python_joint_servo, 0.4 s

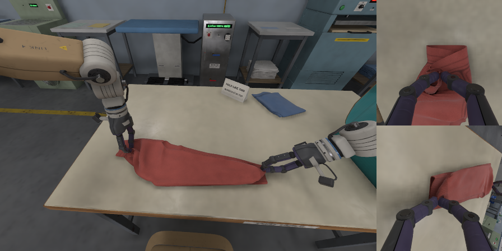R joints 105 68 -116 112 -40 29 51, 354 -237 25, 0 71 -71, 0 71 71, 0, tips 0 -8 148, 0 5 146. L joints 117 22 -123 91 -70 29 -25, 407 235 30, -15 0 -99, 99 0 -15, 1, tips 0 10 147, 0 -7 148. Torso joints 383. Base. Camera 115 3 454, 70 4 -71, 6 -100 0
right.servo_j([1.830, 1.188, -2.032, 1.961, -0.696, 0.508, 0.897])
right.gripper.move(0.000)
right.move_thumb(0.000, -0.008, 0.148)
right.move_index(0.000, 0.005, 0.146)
left.servo_j([2.047, 0.385, -2.144, 1.588, -1.219, 0.509, -0.430])
left.gripper.move(0.001)
left.move_thumb(0.000, 0.010, 0.147)
left.move_index(0.000, -0.007, 0.148)
torso.move(0.383)
base.move(0.000, 0.000, 0.000)

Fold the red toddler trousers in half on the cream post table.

right.gripper.move(0.001)
right.move_thumb(0.000, 0.027, 0.124)
right.move_index(0.000, -0.036, 0.113)
left.servo_j([2.077, 0.412, -2.123, 1.650, -1.224, 0.474, -0.395])
left.gripper.move(0.000)
left.move_thumb(0.000, -0.017, 0.132)
left.move_index(0.000, 0.031, 0.123)
